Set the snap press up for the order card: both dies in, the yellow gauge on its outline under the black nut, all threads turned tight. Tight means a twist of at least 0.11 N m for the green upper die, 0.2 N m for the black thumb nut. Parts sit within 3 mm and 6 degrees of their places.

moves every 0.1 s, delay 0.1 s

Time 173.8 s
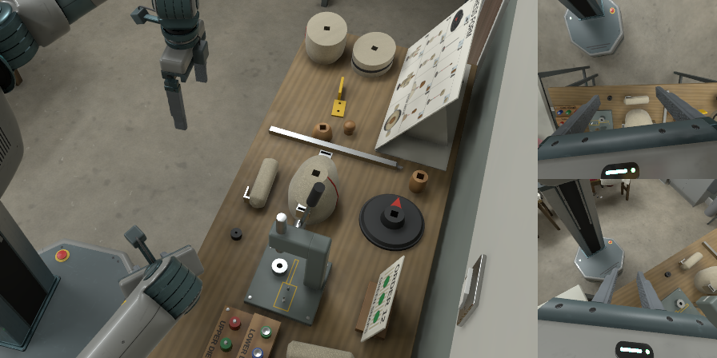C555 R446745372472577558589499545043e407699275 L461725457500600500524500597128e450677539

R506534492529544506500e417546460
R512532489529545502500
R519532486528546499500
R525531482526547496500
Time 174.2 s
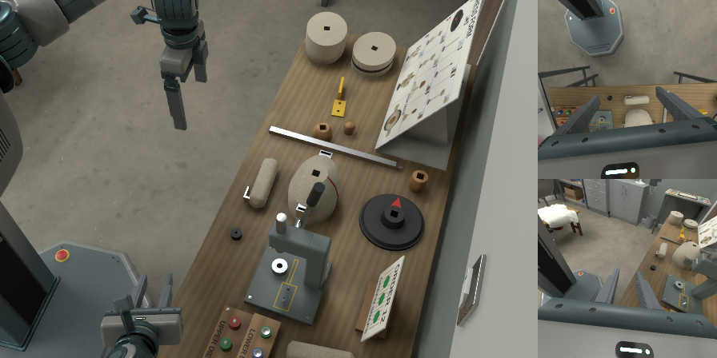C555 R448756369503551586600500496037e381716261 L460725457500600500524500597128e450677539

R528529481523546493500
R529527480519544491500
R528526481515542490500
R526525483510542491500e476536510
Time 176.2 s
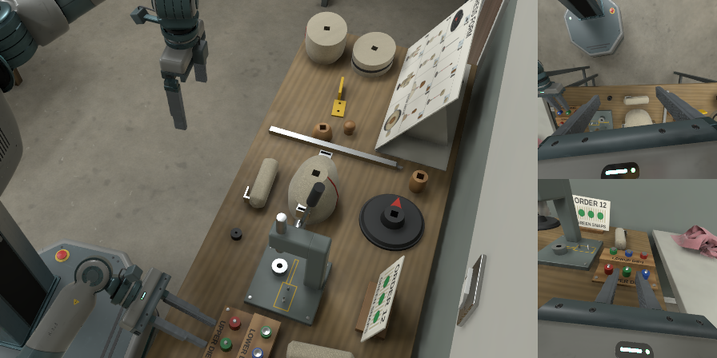C555 R470792355585542468465500406037e364786311 L460725457500600500524500597128e450677539

hold
hold
hold
R499498499
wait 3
R506503497
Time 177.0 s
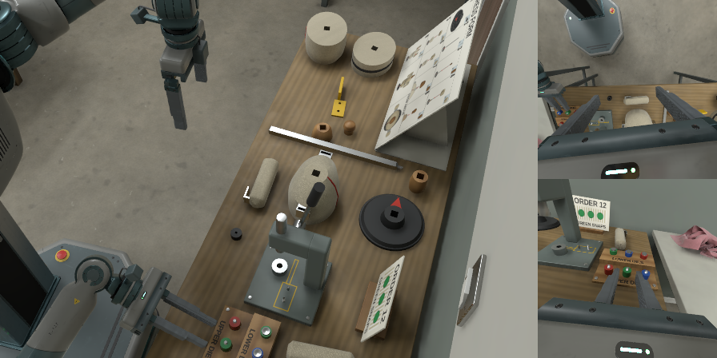C555 R471791355585542468465500406037e364786311 L460725457500600500524500597128e450677539

R513508494
R519512491
R520512491
R519511492
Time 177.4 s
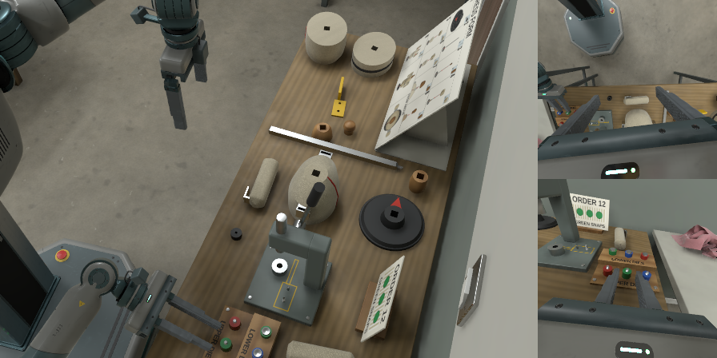C555 R474794354585542468464500407037e366786311 L460725457500600500524500597128e450677539

R517509493500499500500
R512505495
hold
hold
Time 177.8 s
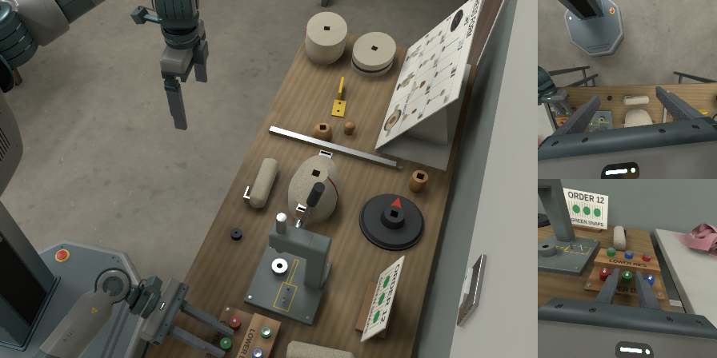C555 R480797351585542468465500406037e368785310 L461725457500600500524500597128e450677539

hold
hold
R499500500500500500463
hold
hold
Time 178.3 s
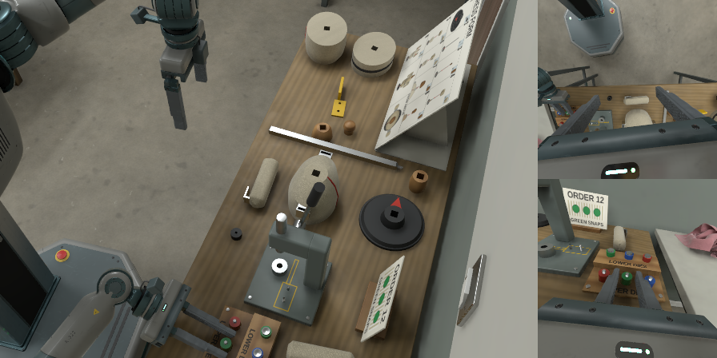C555 R481797351585542468465500406037e368784310 L460725457500600500524500597128e450677539

hold
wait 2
R500490498501497501500
R503481495501493503500
R510474486502483507500
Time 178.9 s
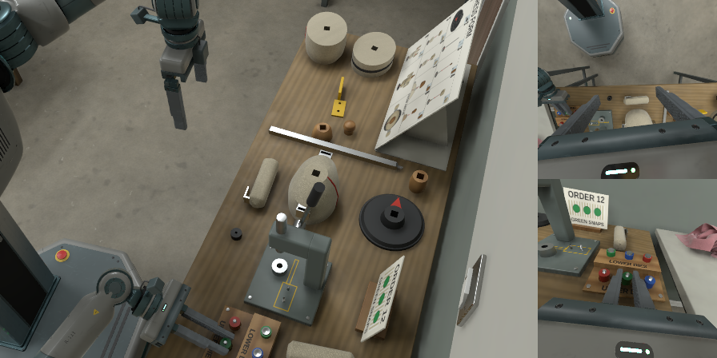C555 R481797351585542469466500406023e368784309 L460725457500600500524500597128e450677539

R515473482503475512500
R512477499504481517500
R505482527505494521500
R502488558504507518500
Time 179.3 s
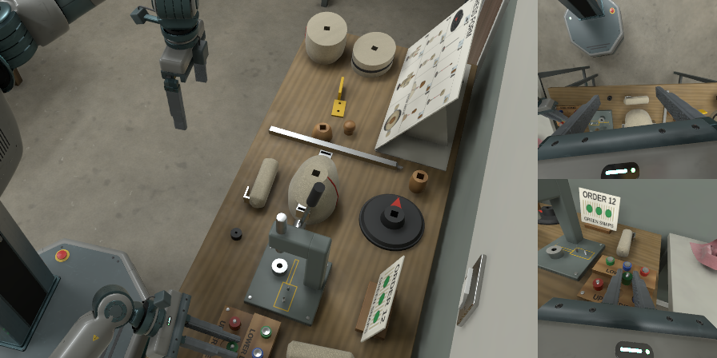C555 R485789348583555489487500401023e373772294 L460725457500600500524500597128e450677539

R505490574502515511500
R514488580499515500500
R524484580497513490500
R531481577495509483500
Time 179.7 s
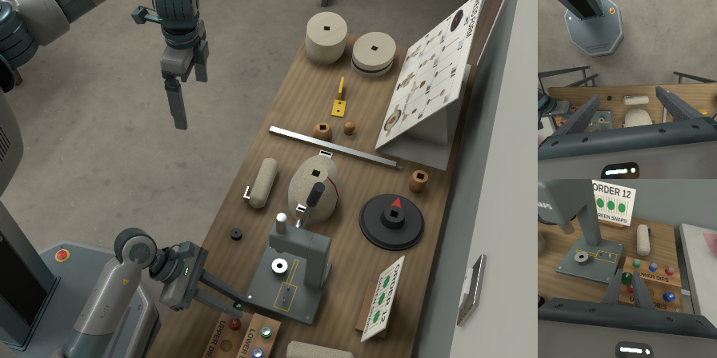C555 R487787367574565481475500403023e393775315 L461725458500600500524500597128e450677539

R535479574494506480500
R538481558495504482500
R540484539496502487500
R535487517498501492500
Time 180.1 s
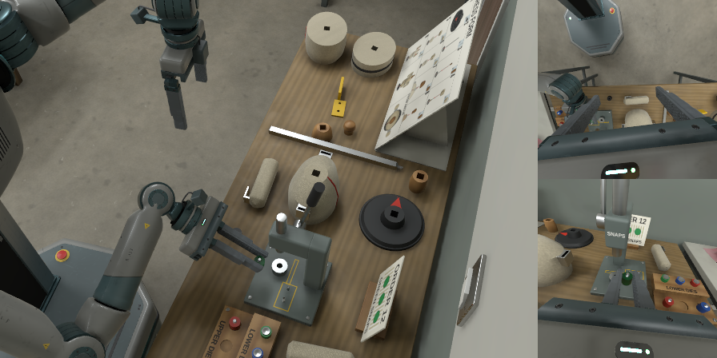C555 R500780393583547469465500406023e406775340 L461725458500600500524500597128e450677539

R528489502
R517492496
hold
hold
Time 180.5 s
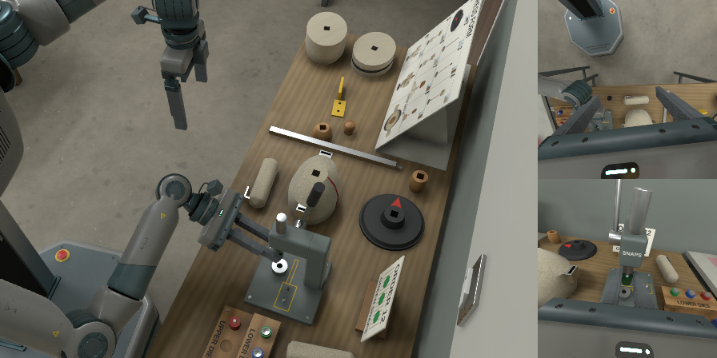C555 R509777395585543469465500406023e411771345 L461725457500600500524500597128e450677539

hold
R500498498
hold
R500498498
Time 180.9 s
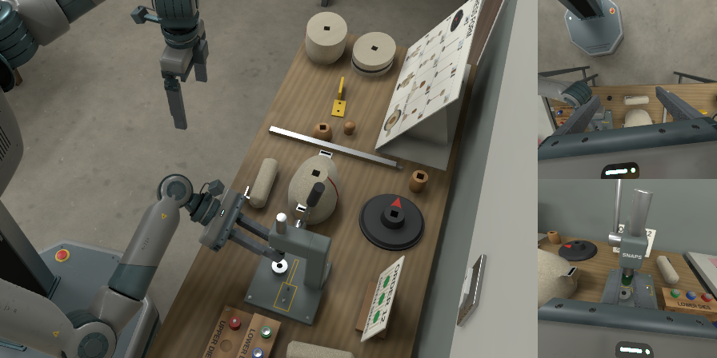C555 R509777395585542469465500406023e411771345 L460725458500600500524500597128e450677539

R500496498
R501495498
R500493499
R499493499
hold
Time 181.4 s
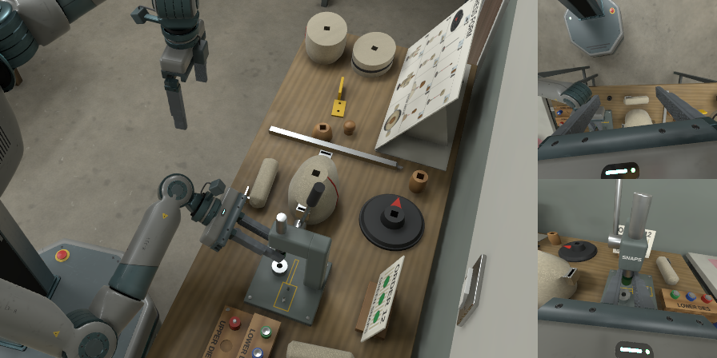C555 R510776395585543469465500406023e412770345 L461725458500600500524500597128e450677539

R499497499500498500500
R499497499500493500500
R499497500500486500500
R499497500500478500500
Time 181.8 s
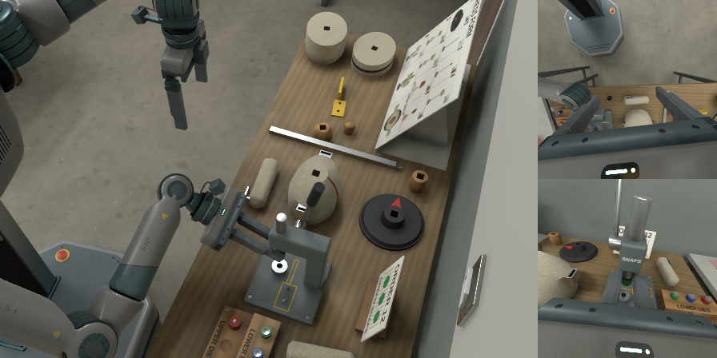C555 R510776395586543471468500405023e412770344 L461725458500600500524500597128e450677539

R499497501500472499500
R499497501500470499500
R499497501500472499500e490487445
R498497500500478499500
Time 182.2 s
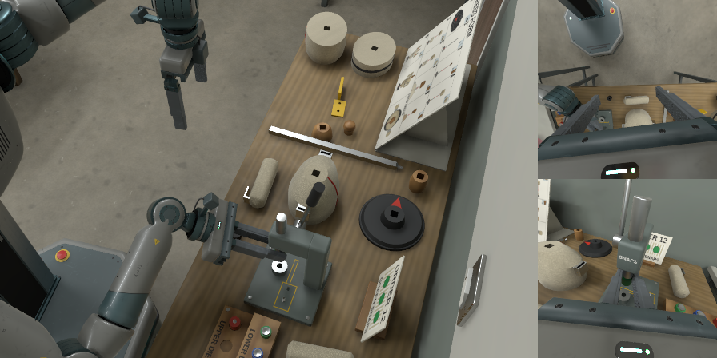C555 R510776396590543496495500400023e409768327 L460725457500600500524500597128e450677539

R498498499500485499500
R498500499
R498501499
hold
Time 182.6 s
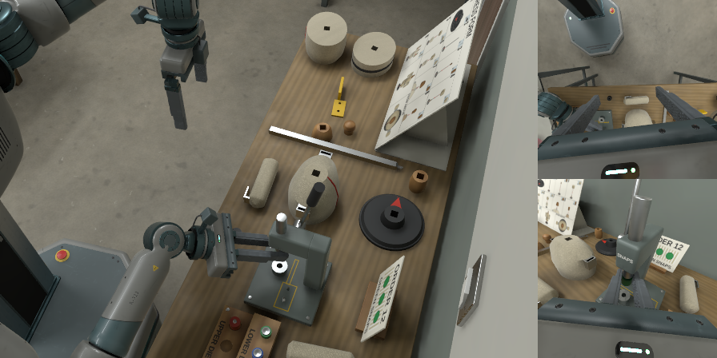C555 R510776396589543515516500401023e406765315 L461725458500600500524500597128e450677539

hold
hold
R498501498500500500510
R498501498500500500508
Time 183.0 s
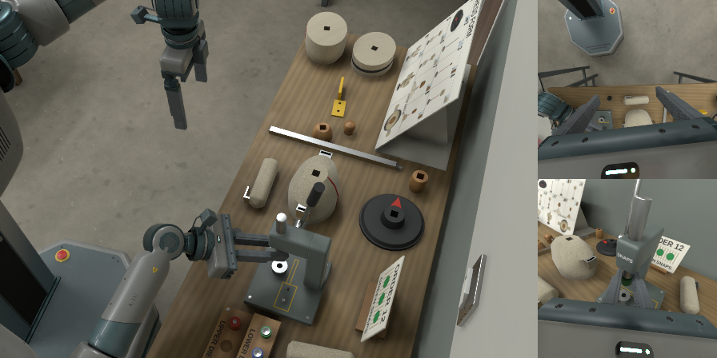C555 R510776396590542515516500401023e406765315 L460725458500600500524500597128e450677539

hold
R499500500
R499500500500502499500
R499500500500507498500
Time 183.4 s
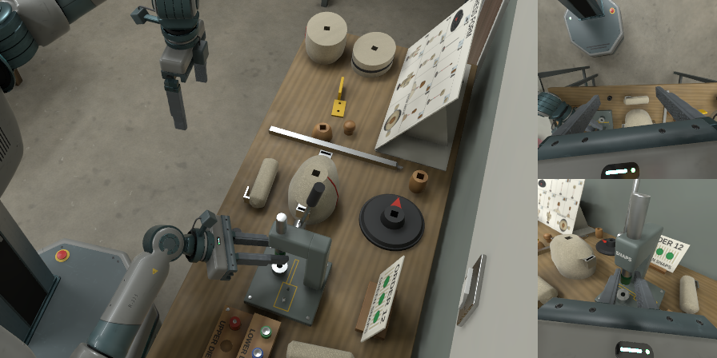C555 R510776396590542515516500401031e406765315 L461725457500600500524500597128e450677539

R499501499500514496500
R499502499500522493500
R498503498500529490497
R497503498499532489500
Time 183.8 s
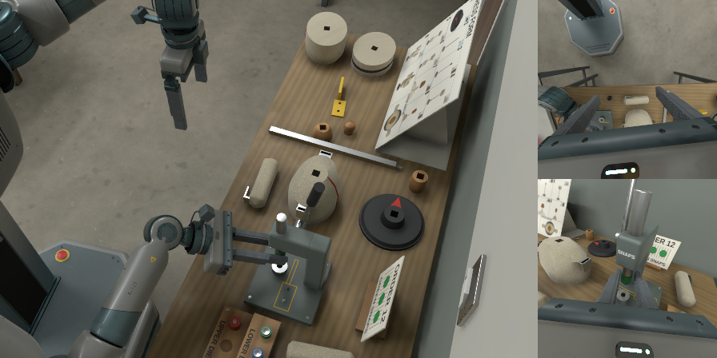C555 R510777396593538500501500400028e405769322 L460725457500600500524500597128e450677539

R497502498499530489500
R497500498499524492500
R497499500499516494500
R499499503
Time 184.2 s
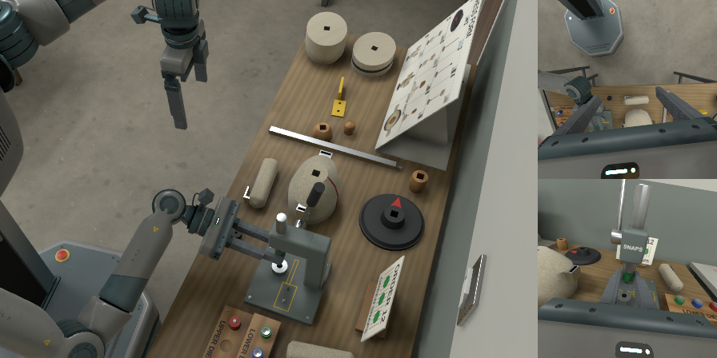C555 R510778395592528471470500405028e405776342 L461725458500600500524500597128e450677539

R505499503
R516498498
R528499493
R537498490
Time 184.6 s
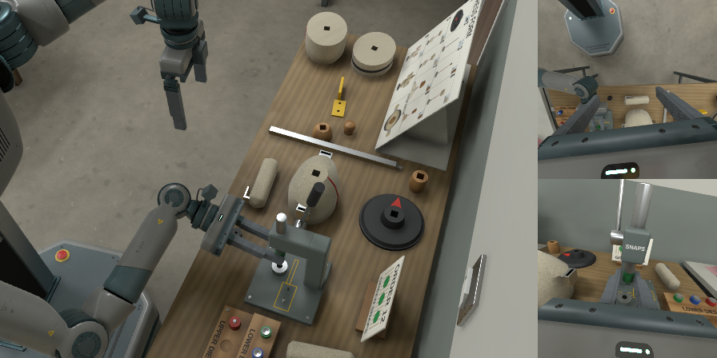C555 R511778395590526466464500407028e406776348 L460725457500600500524500597128e450677539

R534499488500499500500
R521498485
R502498488
R482498496
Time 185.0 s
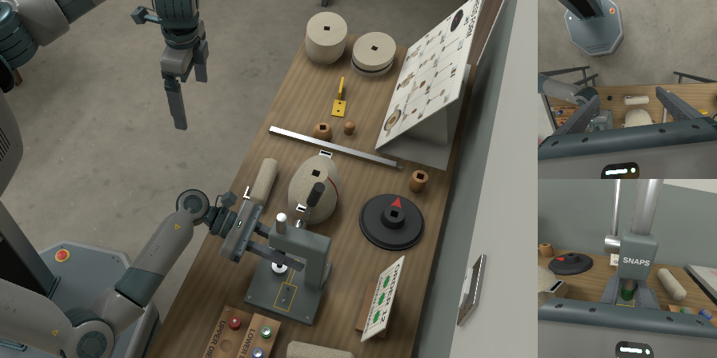C555 R521778391590526466465500406027e410772347 L461725457500600500524500597128e450677539

R468499503
R459500509
R463500512
R477499514
